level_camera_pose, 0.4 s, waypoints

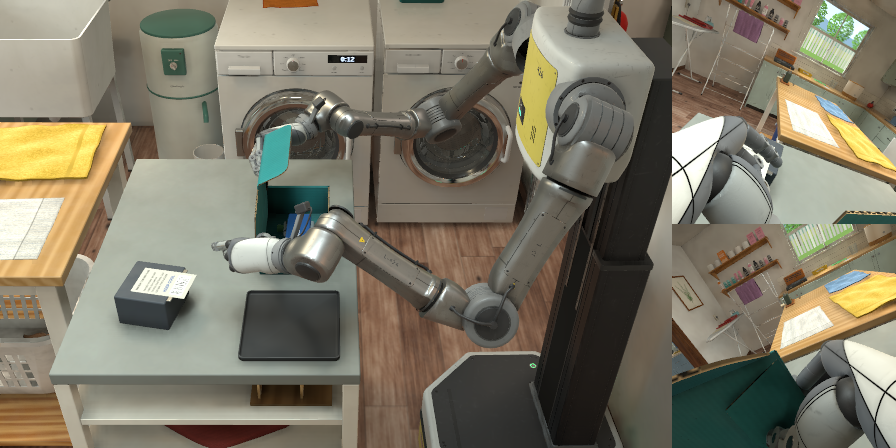R -164 933 1492, -21 46 -86, -97 -1 24, 3, tips 16 36 132, 25 53 135, 7 56 135, -11 61 130. L -184 917 1197, -23 48 84, 96 0 26, 60, tips 10 1 134, 16 -104 135, 7 -47 80, -11 -44 71. Base. Camera 1084, 0 59 81, 100 0 0
R459733623479546414403499524003t500500500i500500500m500500500r500500500 L454729549477548584596500526060t500500500i500500500m500500500r500500500 B500500500

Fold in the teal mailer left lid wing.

R459737623479547414403500524000t503530487i495480490m499490495r500498499 L441731555468547582593500536061t499500500r500500499
